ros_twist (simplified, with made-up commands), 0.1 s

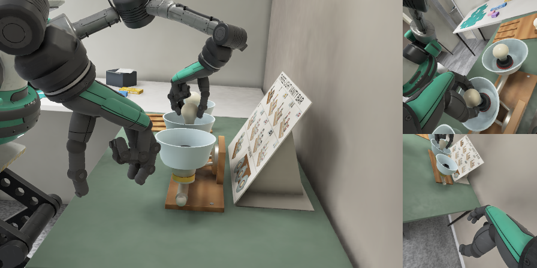R 424 -441 232, 1 -1 -100, 74 67 0, 62, tips 14 8 124, 23 85 125, 6 85 126, -10 40 66, -22 39 60. L 501 118 180, 0 0 -100, 87 -49 0, 39, tips 15 -17 124, 24 -71 126, 6 -71 126, -10 -43 56, -22 -42 51. Base. Camera 533 -945 457, 0 95 -30, 100 2 6

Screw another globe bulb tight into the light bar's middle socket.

right_twist: {linear: {x: 0.000, y: 0.000, z: 0.000}, angular: {x: 0.00, y: 0.00, z: 0.00}}
right_gripper: {position: 0.062}
right_thumb: {thumb_x: 0.000, thumb_y: 0.000, thumb_z: 0.000}
right_index: {index_x: 0.000, index_y: 0.000, index_z: 0.000}
right_middle: {middle_x: 0.000, middle_y: 0.000, middle_z: 0.000}
right_ring: {ring_x: 0.000, ring_y: 0.000, ring_z: 0.000}
right_little: {little_x: 0.000, little_y: 0.000, little_z: 0.000}
left_twist: {linear: {x: -0.002, y: -0.006, z: 0.000}, angular: {x: 0.01, y: 0.00, z: 1.90}}
left_gripper: {position: 0.049}
left_thumb: {thumb_x: 0.000, thumb_y: 0.000, thumb_z: 0.000}
left_index: {index_x: 0.000, index_y: -0.027, index_z: 0.000}
left_middle: {middle_x: 0.000, middle_y: -0.026, middle_z: 0.000}
left_ring: {ring_x: 0.002, ring_y: 0.014, ring_z: 0.041}
left_little: {little_x: -0.003, little_y: 0.010, little_z: 0.011}
cmd_vel: {linear: {x: 0.000, y: 0.000}, angular: {z: 0.00}}
